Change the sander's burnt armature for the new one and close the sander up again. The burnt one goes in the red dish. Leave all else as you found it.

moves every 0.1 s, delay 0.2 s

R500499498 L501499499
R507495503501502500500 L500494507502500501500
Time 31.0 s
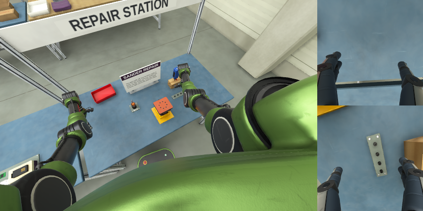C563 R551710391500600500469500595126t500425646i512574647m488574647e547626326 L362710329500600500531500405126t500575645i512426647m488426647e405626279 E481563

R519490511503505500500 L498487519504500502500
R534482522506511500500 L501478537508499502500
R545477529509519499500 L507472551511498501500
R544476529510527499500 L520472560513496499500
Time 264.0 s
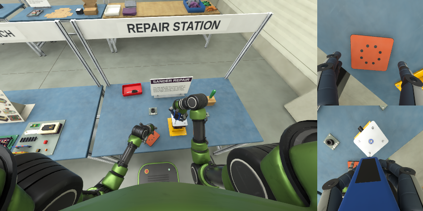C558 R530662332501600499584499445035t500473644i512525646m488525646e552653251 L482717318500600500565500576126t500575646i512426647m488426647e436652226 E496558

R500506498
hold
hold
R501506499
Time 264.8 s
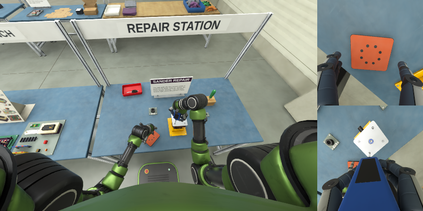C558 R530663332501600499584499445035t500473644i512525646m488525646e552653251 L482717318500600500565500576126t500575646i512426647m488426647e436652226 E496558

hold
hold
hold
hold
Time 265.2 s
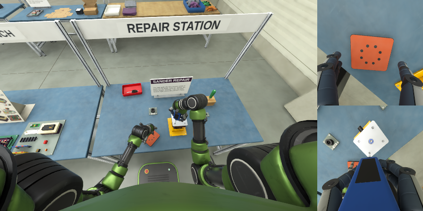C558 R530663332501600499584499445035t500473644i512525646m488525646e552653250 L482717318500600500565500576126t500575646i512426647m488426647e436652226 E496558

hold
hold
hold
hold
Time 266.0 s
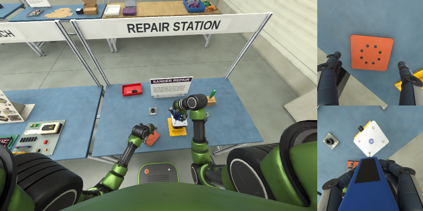C558 R530663332501600499585499447035t500473644i512525646m488525646e552653251 L482717318500600500565500576126t500575646i512426647m488426647e436652226 E496558

hold
R501504499500496500500
R501503499500490500500
R501496499500490500500
R502488500
R508484506500501500500
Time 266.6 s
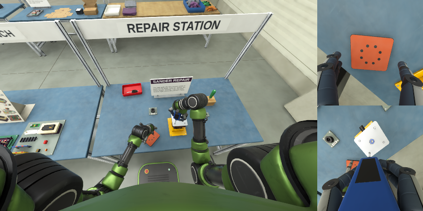C558 R530663332501600499589499454035t500473644i512525646m488525646e552653252 L482717318500600500565500576126t500575646i512426647m488426647e436652226 E496558

R515483514500506500500
R524489522500509500500
R529494527500510500500
R530498528500508500500
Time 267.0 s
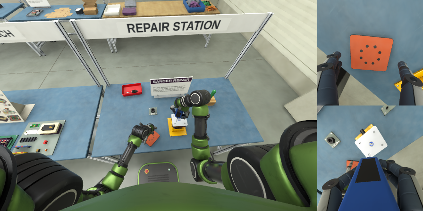C558 R534658335501600499587499450035t500473644i512525646m488525646e552652257 L482717318500600500565500576126t500575646i512426647m488426647e436652226 E496558

R528501527
R525502524
R522502520
R514500513
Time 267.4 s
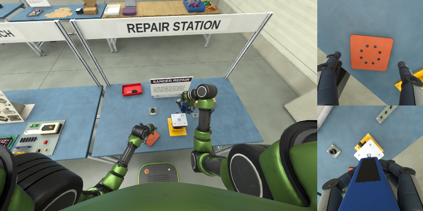C558 R543659344500600498583499445035t500473644i512525646m488525646e553652263 L482717318500600500565500576126t500575646i512426647m488426647e436652226 E496558

R507499506
hold
hold
hold
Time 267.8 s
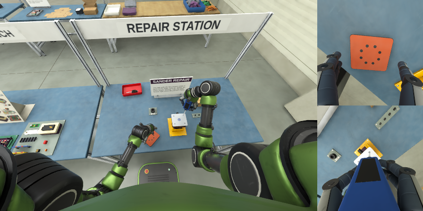C558 R548659349500600498583499445035t500473644i512525646m488525646e555651268 L482717317500600500565500576126t500575646i512426647m488426647e436652225 E496558

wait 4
R499503499
R499507499500499499500
R499510499
R500510499
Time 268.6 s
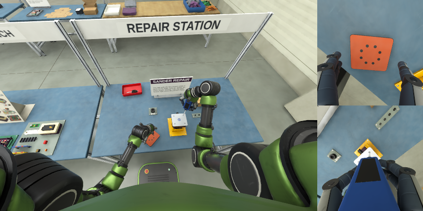C558 R548660349500600498583499445035t500473644i512525646m488525646e555651268 L482717318500600500565500576126t500575646i512426647m488426647e436652226 E496558

R500507499
hold
hold
hold
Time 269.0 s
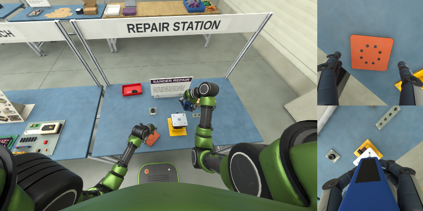C558 R548662349501600499584498445035t500473644i512525646m488525646e555651267 L482717318500600500565500576126t500575646i512426647m488426647e436652226 E496558

hold
hold
hold
hold
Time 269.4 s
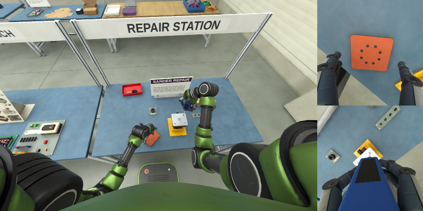C558 R548662350502600499584498445035t500473644i512525646m488525646e555651267 L482717318500600500565500576126t500575646i512426647m488426647e436652226 E496558

R500505498
hold
hold
R501506498
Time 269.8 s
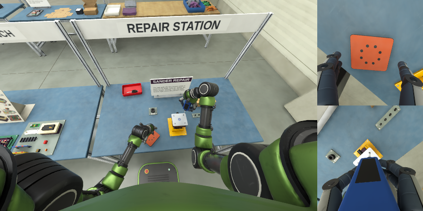C558 R548662350502600499584498445035t500473644i512525646m488525646e555651267 L482717318500600500565500576126t500575646i512426647m488426647e436652226 E496558

hold
hold
R500506499
hold
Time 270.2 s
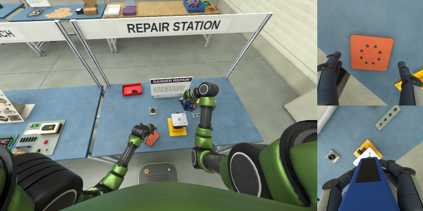C558 R548663349502600499584498445035t500473644i512525646m488525646e555651267 L482717318500600500565500576126t500575646i512426647m488426647e436652226 E496558

hold
R500506498
hold
hold
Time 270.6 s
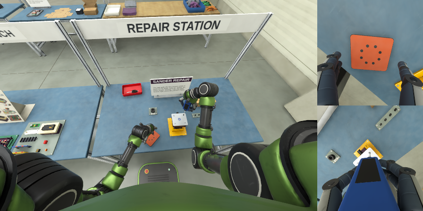C558 R548663350502600499584498445035t500473644i512525646m488525646e555651267 L482717318500600500565500576126t500575646i512426647m488426647e436652226 E496558

hold
hold
hold
hold
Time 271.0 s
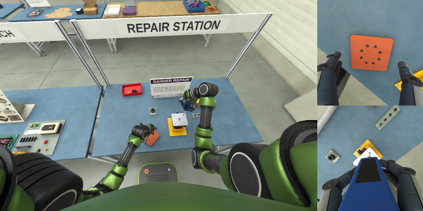C558 R548663350502600499584498445035t500473644i512525646m488525646e555651267 L482717318500600500565500576126t500575646i512426647m488426647e436652226 E496558

hold
hold
hold
hold
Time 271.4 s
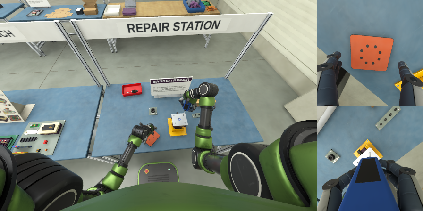C558 R548663350502600499584498445035t500473644i512525646m488525646e555651267 L482717318500600500565500576126t500575646i512426647m488426647e436652226 E496558

hold
R501504498500501501500
hold
hold
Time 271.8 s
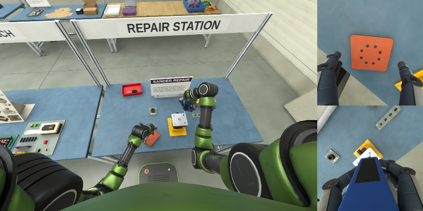C558 R548663349502600499584498446035t500473644i512525646m488525646e555651267 L482717318500600500565500576126t500575646i512426647m488426647e436652226 E496558

Rt500541478m500467486
hold
hold
R501504499500496500500
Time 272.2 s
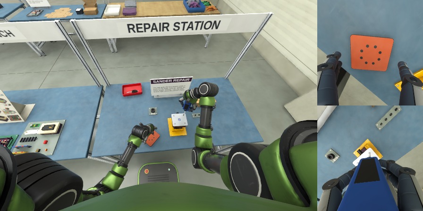C558 R548663349502600498585498447035t500473644i512525646m488525646e555651267 L482717318500600500565500576126t500575646i512426647m488426647e436652226 E496558

R501503499500490500500
R501494499500490500500
R502485500500495500500
R509481507501506500500
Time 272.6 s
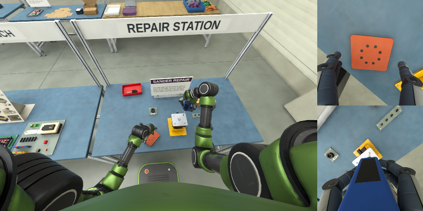C558 R548663349502600498588498453035t500473644i512525646m488525646e555651269 L482717318500600500565500576126t500575646i512426647m488426647e436652226 E496558

R516483515501515500500
R524491523501523500500
R529497529500527500500
R532501532500530500500
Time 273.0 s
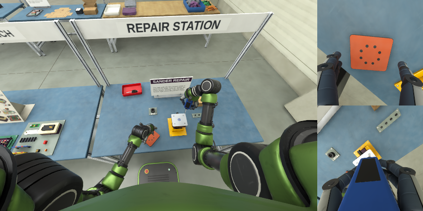C558 R551658352501600499584498446035t500473644i512525646m488525646e556649272 L482717318500600500565500576126t500575646i512426647m488426647e436652225 E496558

R533502534500530500500
R533502534501530500500
R533501533501530500500
R532501532501531499500
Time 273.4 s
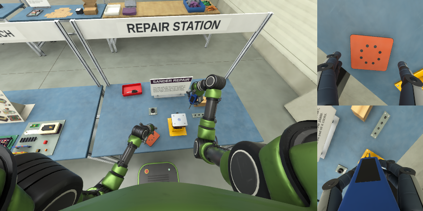C558 R562659363500600497561498421035t500473644i512525646m488525646e559647279 L482717318500600500565500576126t500575646i512426647m488426647e436652225 E496558

R532501532501531499500
R532504532501531499500
R532506533501528499500
R533509534501520499500
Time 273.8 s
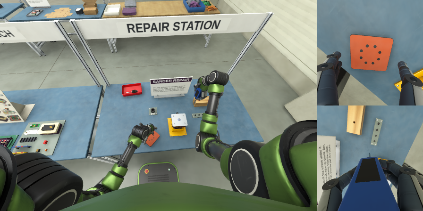C558 R572660373499600498533498406035t500473644i512525646m488525646e561645284 L482717317500600500565500576126t500575646i512426647m488426647e436652225 E496558

R534512536
R535515536
R534518535
R532519532
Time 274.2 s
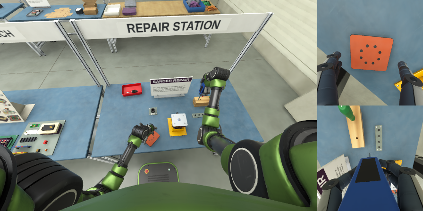C558 R585664387499600498507498400035t500473644i512525646m488525646e566639294 L482717317500600500565500576126t500575646i512426647m488426647e436652225 E496558

R528520528
R519521519
R510521510
R503515503
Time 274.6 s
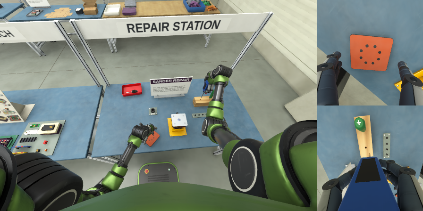C558 R595671397499600498507498400035t500473644i512525646m488525646e570634300 L482717317500600500565500576126t500575646i512426647m488426647e435652225 E496558

hold
hold
hold
hold
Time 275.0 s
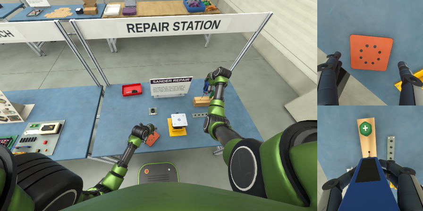C558 R598677400500600498507498400035t500473644i512525646m488525646e571633302 L482717317500600500565500576126t500575646i512426647m488426647e435652225 E496558

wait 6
R498497499
hold
hold
hold
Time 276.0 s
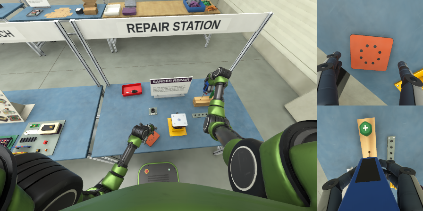C558 R598677400500600498507499400035t500473644i512525646m488525646e571633302 L482717317500600500565500576126t500575646i512426647m488426647e436652225 E496558

R499504498 L499510499
R500510498 L499520499
R500517498 L499524499
R500519499500500501500 L499521500
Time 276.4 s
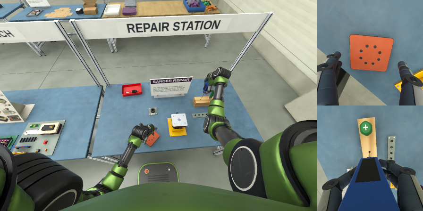C558 R598678400500600499507499400035t500473644i512525646m488525646e571633302 L482719317500600500565500576126t500575646i512426647m488426647e436652225 E496558

R500524499 L499518500500500500500
R499528499 L499516499t500496500i500504500m500504500
R499530498 L500510499t500488500i500512500m500512500
R499528498 L499505498
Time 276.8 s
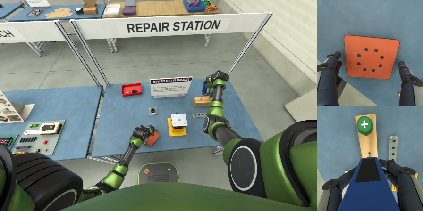C558 R598687400499600498507498400035t500473644i512525646m488525646e571633301 L482727318499600500565501576126t500574646i512427647m488427647e436652227 E496558

R499523498 Lt500494500i500503500m500503500
R499517498t500533486i500475491m500475491 Lt500483505i500510504m500511504
R499509499t500512497i500491498m500491498 Lt500462505i500527505m500528505
R499503499t500499500i500501500m500501500 Lt500447500i500542504m500543504
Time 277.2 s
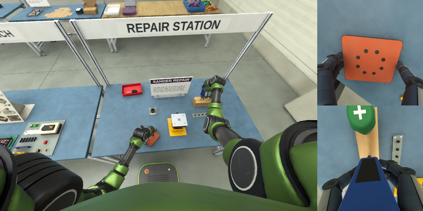C558 R598696400499600498507498400035t500473644i512525646m488525646e571633301 L482729317499600500565501576118t500567645i512432647m488432647e436652227 E496558

Rt500498500i500502500m500502500 Li500543503m500543503
Rt500498500i500503500m500503500 Lt500447497i500545501m500545501
Rt500497500i500503500m500503500 Li500544501
Rt500489500i500511500m500511500
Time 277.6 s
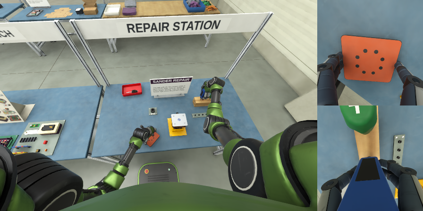C558 R598698400499600499507499400040t500470645i512527646m488528646e571633302 L482728317499600500565501576115t500565647i512433648m488433647e436652227 E496558

R499499498t500491500
Rt500494500
Rt500498501
L500499499
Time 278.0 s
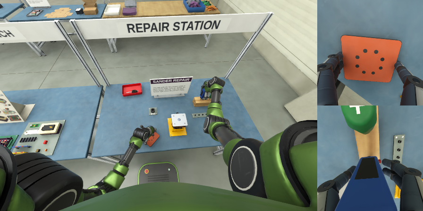C558 R598697400499600499507499400059t500461645i512537646m488538646e572633302 L482728318499600500565501576115t500565647i512433648m488433647e437652227 E496558

L500494499
L500486500500501500500
L501472501500506500500
R499497499 L502459501500512500500
R499488499 L504446502500517500500
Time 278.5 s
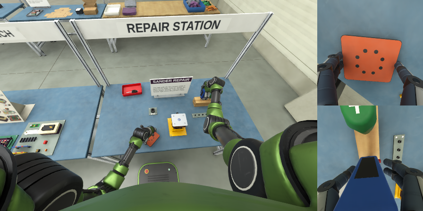C558 R598697400499600498507499400061t500460646i512538646m488538646e572633302 L482726318499600499566501575115t500565647i512433648m488433647e436652227 E496558

R499477499 L505438503500520500500
R500466499 L508435505500522500500
R499458499 L511437507500523500500
R500448499 L519444513500523500500
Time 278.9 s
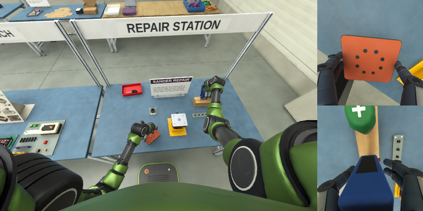C558 R598694400499600499507499400061t500460646i512538646m488539646e571633302 L483711318499600500577501564115t500565647i512433648m488433647e437652227 E496558

R500441499 L526453518500522500500
R500444499 L534464524499521500500
R499454496 L538474527499520500500
R499470486500498500500 L542482529499519499500
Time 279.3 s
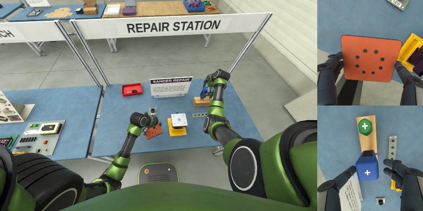C558 R598678400499600499507499400061t500460646i512538646m488539646e572633302 L489691323499600501591501540115t500565647i512433648m488433647e441653237 E496558

R500484472500496500500 L542488529500518499500
R500493458500493500500 L539491526500516499500
R500495448500492500500 L532493521500513500500
R500495444500491500500 L520495512
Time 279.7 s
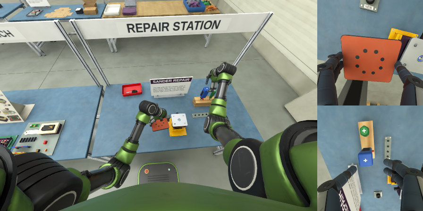C558 R598666396499600499509499400061t500460646i512538646m488539646e572633300 L503684332499600500598501518115t500565647i512433648m488433647e449652254 E496558

R500496443500490500500 L509497505
R499496443500490500500
R499496443500490500500 L499499499501500499500
R499496444500491500500
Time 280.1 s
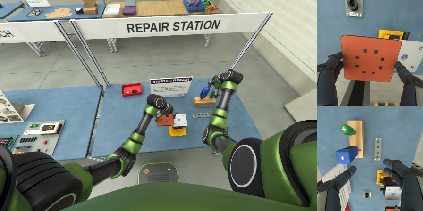C558 R598665379499600500519500402061t500460646i512538646m488539646e570642288 L511682338499600500600501507115t500565647i512433648m488433647e455649263 E496558

R500496444500491500500
R501496444500491500500
R501496445499490500500
R500497451499491500500
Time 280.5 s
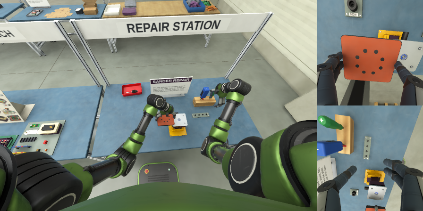C558 R598663357500600501532501405061t500460646i512538646m488539646e567649272 L512682338499600500600501507115t500565647i512433648m488433647e455649263 E496558

R499497461499493500500
R499498476
R499499488
hold
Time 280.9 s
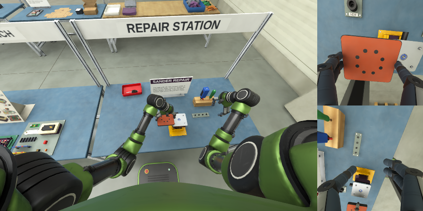C558 R599662342500600500541500409061t500460646i512538646m488539646e564651264 L512682338499600500600501507115t500565647i512433648m488433647e455649264 E496558

R499499499
hold
hold
hold
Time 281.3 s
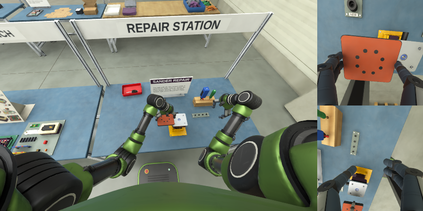C558 R599663340500600500541500409061t500460646i512538646m488539646e564651263 L512682338499600500600501507115t500565647i512433648m488433647e455649263 E496558

hold
L499499499
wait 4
L498499499
hold
hold
hold
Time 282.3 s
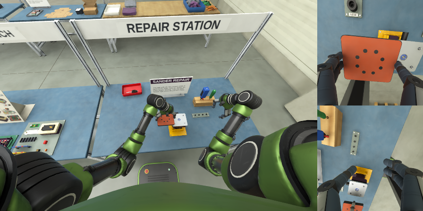C558 R599662340500600500541500409061t500460646i512538646m488539646e564651263 L512682338499600500600501507115t500565647i512433648m488433647e455649264 E496558

L513500500
L529501501
L544502502499501500500
L551503503
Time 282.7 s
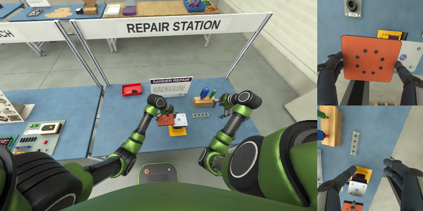C558 R599662340500600500541500409061t500460646i512538646m488539646e564651263 L515682339499600500600501507115t500565647i512433648m488433647e457649265 E496558

L553504503
L550507503
L536512501
L521517500
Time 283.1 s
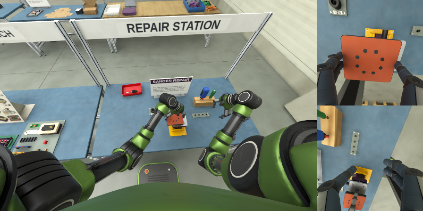C558 R599663340500600500541500409061t500460646i512538646m488539646e563651263 L531684340499600499600501506115t500565647i512433648m488433647e463646270 E496558

L508517499
L501514499
L499511499
L499511499t500448497i500545501m500546501
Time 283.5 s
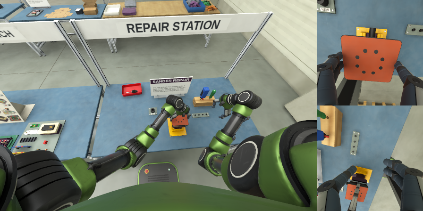C558 R598662340500600500541500409061t500460646i512538646m488539646e563651263 L539690340499600499600501506115t500565647i512433648m488433647e468643272 E496558

L499511499
L499510499
L498514498
L498516498
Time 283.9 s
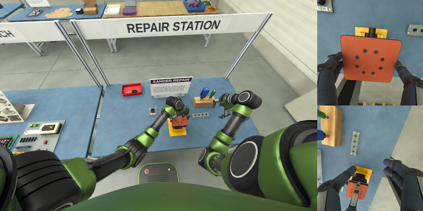C558 R599662340500600500541500409061t500460646i512538646m488539646e564651264 L539692341499600500600501506115t500565646i512433647m488433647e468643273 E496558

L498517498t500447497i500543502m500544502
hold
hold
hold
